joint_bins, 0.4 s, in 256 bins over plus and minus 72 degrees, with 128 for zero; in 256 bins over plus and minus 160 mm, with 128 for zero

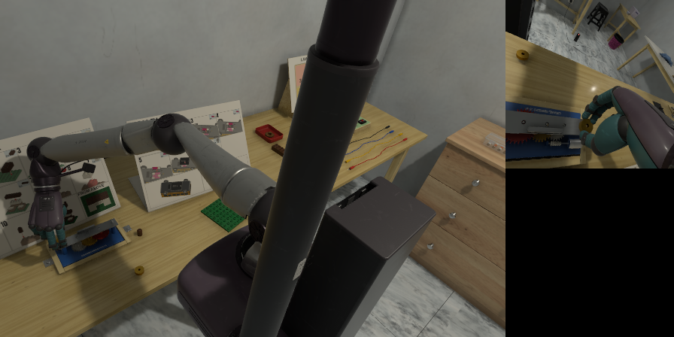R joints -2 92 65 46 142 -87 63, 536 278 832, -1 0 -100, -91 42 1, 17, tips 14 30 124, 24 62 125, 6 62 125, -10 43 56, -22 42 51. Torso joints 751. Base. Camera -192 380 1621, 53 -59 -61, -66 -74 14

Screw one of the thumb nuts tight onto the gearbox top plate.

115 129 126 112 120 107 96 65 126 111 132 130 139 130 128 137 130 128 128 128 128 128 128 128 128 128 128
